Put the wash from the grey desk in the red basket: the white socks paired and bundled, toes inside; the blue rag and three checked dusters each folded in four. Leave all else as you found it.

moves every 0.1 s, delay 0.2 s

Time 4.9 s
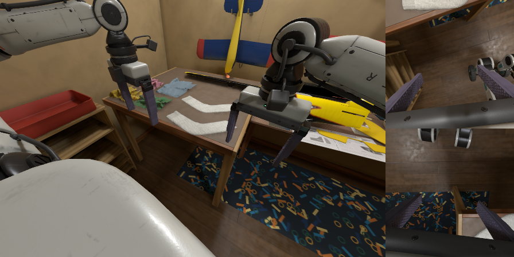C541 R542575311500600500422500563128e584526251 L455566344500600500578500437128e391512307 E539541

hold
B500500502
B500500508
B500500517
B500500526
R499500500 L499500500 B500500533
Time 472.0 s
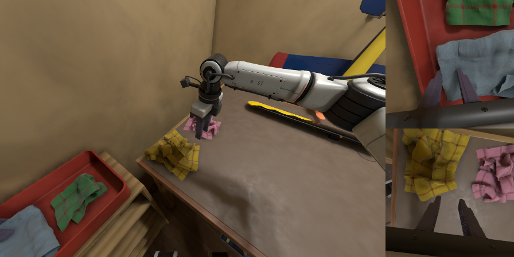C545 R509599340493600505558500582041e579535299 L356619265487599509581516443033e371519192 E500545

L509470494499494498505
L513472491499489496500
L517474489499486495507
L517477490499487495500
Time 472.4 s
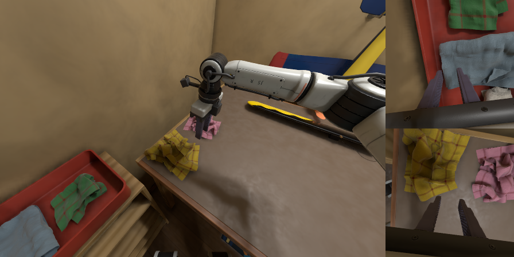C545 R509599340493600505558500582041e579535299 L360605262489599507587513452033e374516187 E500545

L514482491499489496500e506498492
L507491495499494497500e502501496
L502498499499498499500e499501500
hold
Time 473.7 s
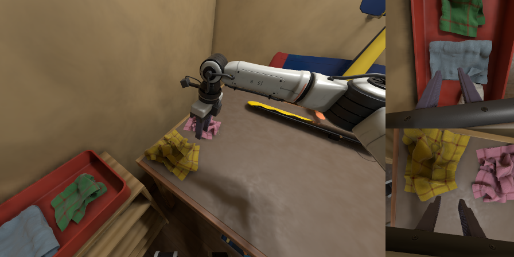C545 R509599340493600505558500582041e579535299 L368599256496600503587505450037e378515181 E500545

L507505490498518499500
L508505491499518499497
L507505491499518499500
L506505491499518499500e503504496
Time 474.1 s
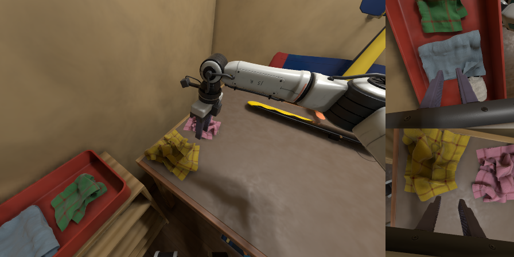C545 R509599340493600505558500582041e579535299 L371601252499600501570502429026e380515179 E500545

L506505492499517500500e503504495
L506506492499517500500e504501494
L506506493500517500500e504502496
L506507493500518500497
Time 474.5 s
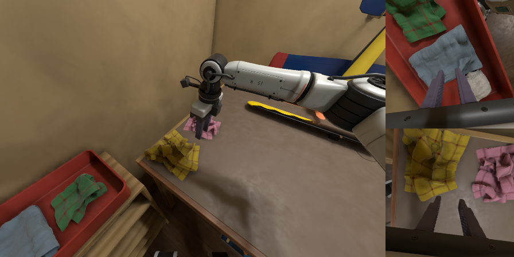C545 R509599340493600505558500582041e579535299 L373603249499600500551500414026e382516176 E500545

L505508493500519500500
L505508492500518500500
L505508493500518500500
L505508493500517500500
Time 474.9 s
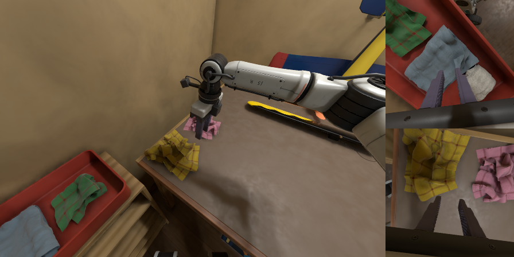C545 R509599340493600505558500582041e579535299 L376607245500600500525500403023e384517174 E500545

L505507493500516500500
L504506494500514500497e503504497
L503506495500512500500
L502505497500510500500
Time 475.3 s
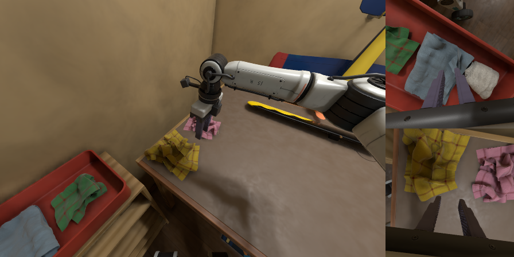C545 R509599340493600505558500582041e579535299 L378610242499600500500500400020e385517172 E500545

L502502498
hold
L500500500500500500500
hold
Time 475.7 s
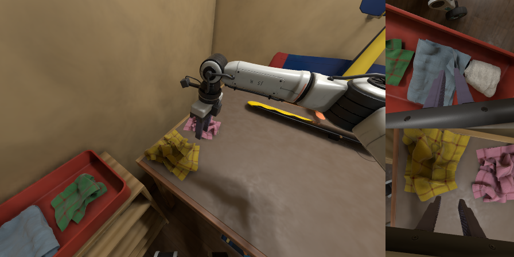C545 R509599340493600505558500582041e579535299 L379612241500600500488500401020e386517171 E500545

L500501501500499500490
L500507508500494500500
L499515514500489500480
L499520516500488500500
L499521513500489500500
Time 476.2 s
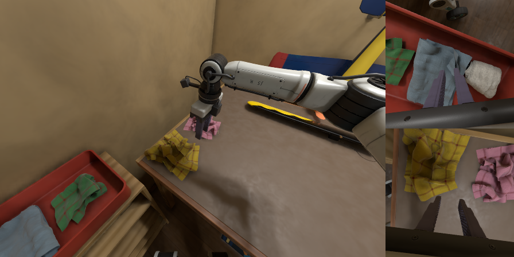C545 R509599340493600505558500582041e579535299 L379615244500600500497500400015e382518175 E500545

L499519507500493500500
L499517502
L500516500e495506505
L500515500
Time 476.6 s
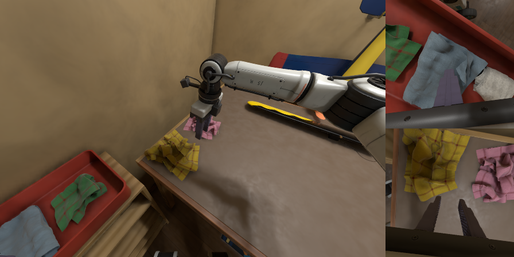C545 R509599340493600505558500582041e579535299 L378624248500600500508500400000e376521182 E500545

L500512501
L500510500
hold
hold
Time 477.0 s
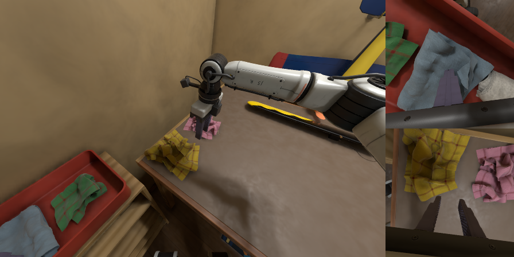C545 R509599340493600505558500582041e579535299 L378629248500600500507500400000e374523184 E500545

L500500500
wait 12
L500501500
hold
L500501500
hold
hold
hold
hold
L500501498500500500510
L501501496500500500519
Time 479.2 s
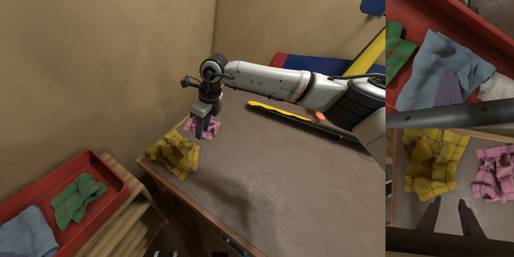C545 R509599340493600505558500582041e579535299 L378630248500600500507500400000e374523185 E500545

L501501494
L500501494500500500528
L500501494
L500501494500500500516
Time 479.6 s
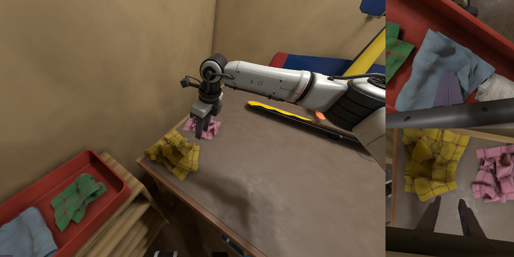C545 R509599340493600505558500582041e579535299 L379630246500600500507500400027e375522183 E500545

L500501494
L500501495500500500510
L500501495
L500501494500500500510
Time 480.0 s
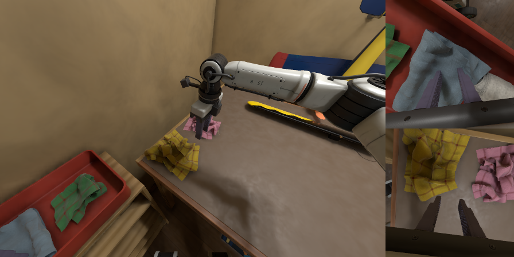C545 R509599340493600505558500582041e579535299 L379630244500600500507500400046e377520181 E500545

L501501494e504502495
L501501494499500500509
L500501494
L500501494500500500510
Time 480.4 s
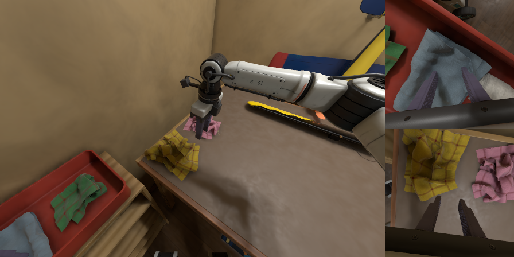C545 R509599340493600505558500582041e579535299 L379630241499600500507500400064e378520179 E500545

L501501494
L501501495
L500501497
L499500499
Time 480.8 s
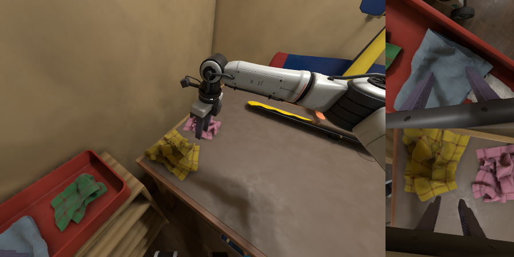C545 R509599340493600505558500582041e579535299 L379630239499600500507500400073e380519178 E500545

L499494499
L500488500
L501482500
L500478501500500500496e510494491
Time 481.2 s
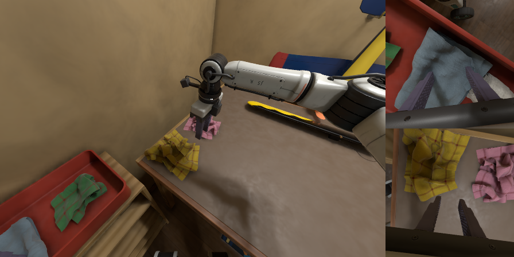C545 R509599340493600505558500582041e579535299 L379626239499600500507500400074e381518177 E500545

L498474503500501499500e509495492
L497471507500503499491e507494494
L494469513500505500500e501496501
L492467517500506500495e497499504
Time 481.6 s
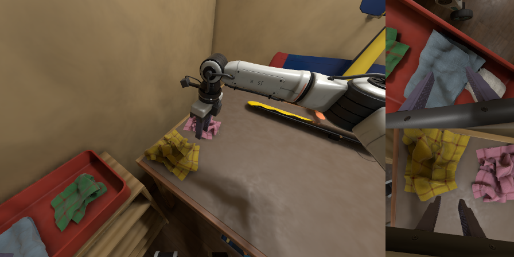C545 R509599340493600505558500582041e579535299 L378614241500600500504500400065e385515173 E500545

L492470517500507500500e495499505
L494476514500506500500e494501506
L496487508
L498496503500501500500
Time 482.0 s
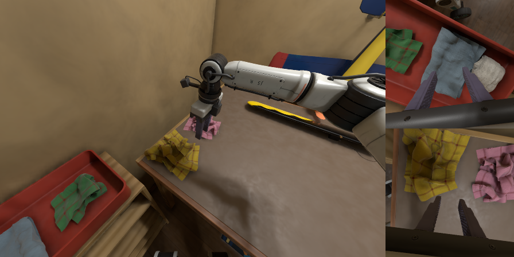C545 R509599340493600505558500582041e579535299 L375602247500600500496500400060e383514175 E500545

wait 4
L500501500
hold
hold
hold
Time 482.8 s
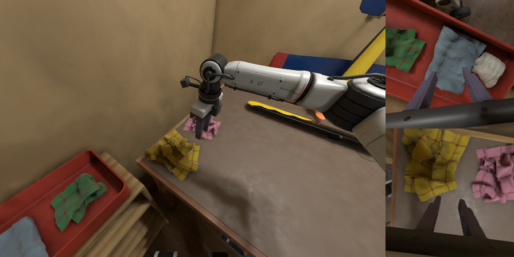C545 R509600340493600505558500582041e579535299 L375602248500600500495500400060e383515176 E500545

L506496508500501500497
L513491518500503500496
L518488526500504500500
L521486531500505500497
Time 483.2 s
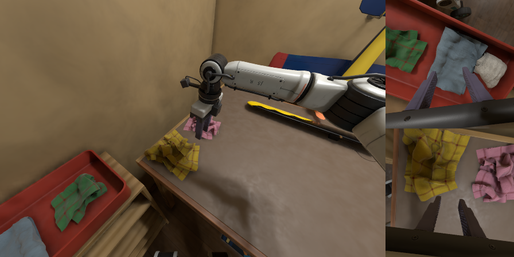C545 R509599340493600505558500582041e579535299 L379599253499600500492500400056e380515179 E500545

L524484535500506500500
L527483539500506499500
L528485541500506499500
L528487541500506500496
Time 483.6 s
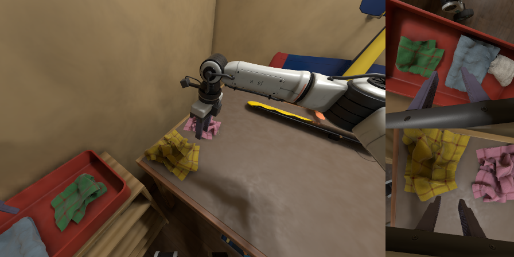C545 R509599340493600505558500582041e579535299 L390592269499600499483499401054e370518195 E500545

L528491540501506500500
L528495540501507499500
L528498540500507500500
L529500540500507500500
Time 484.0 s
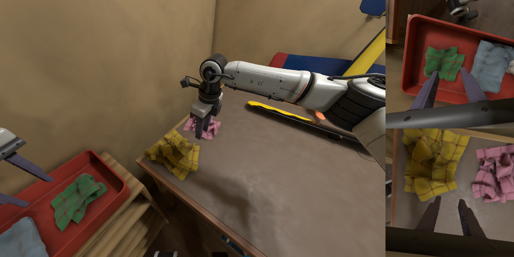C545 R509599340493600505558500582041e579535299 L401588285500600500475500403050e362531222 E500545

L530501541501507500500e512533564
L532502541501508500496e518525560
L533502541500508500500e521514555
L534503541500508500495e523500550
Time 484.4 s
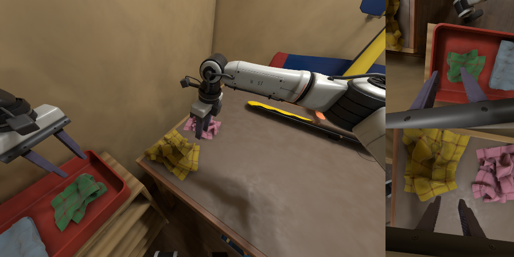C545 R509599340493600505558500582041e579535299 L416589305500600499463499407050e366546251 E500545

L534503541501507500500e523492543
L533503540501506500500e524487539
Re501499500 L532504539501506499500e525485535
L532504539501505499500e527488532
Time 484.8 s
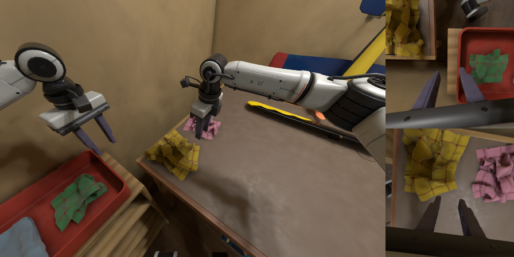C545 R509599340493600505558500582041e579535299 L429590321499600499455498411045e378543272 E500545

L531505538502504499500
L531506538502504500500
L533508539501503500500
L534511539501503499500
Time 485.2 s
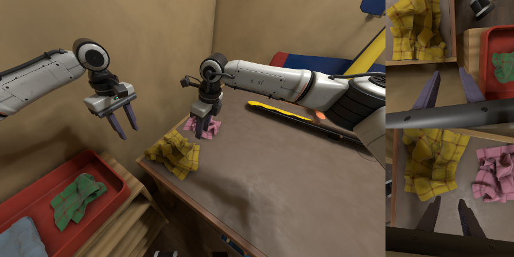C545 R509599340493600505558500582041e579534299 L443591338499600499448499414045e392540286 E500545

L533512539501503499500
L531512537501502499497
L529512535502502500500
L527511532502502500500
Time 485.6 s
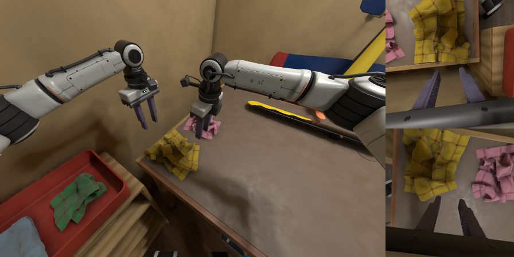C545 R509599340493600505558500582041e579534299 L458596354499600498445498416045e412541297 E500545

L522509527501502499500
L517507521
L509505512
hold
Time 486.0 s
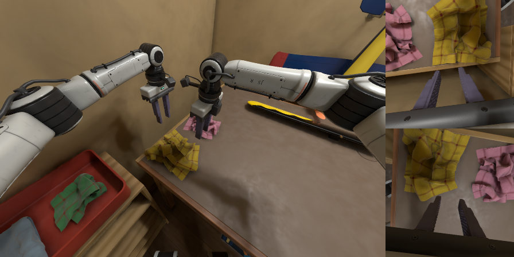C545 R509599340493600505558500582041e579534299 L468600366500600499443499418042e431540302 E500545

hold
hold
R499506500500495499500 L501506501
R498513501499491499500 L502512502500501500497
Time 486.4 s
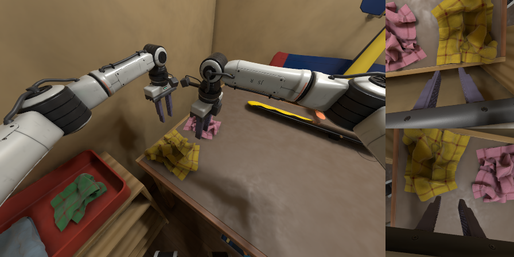C545 R509599340493600505558500582041e579535299 L468600367500600500443500418042e432540302 E500545

R497518502499488498500 L503518503500502500500
R497521502499486498497 L503520503
R497524501499484497500 L503522503500502500500
R498525502499484497500 L504524503
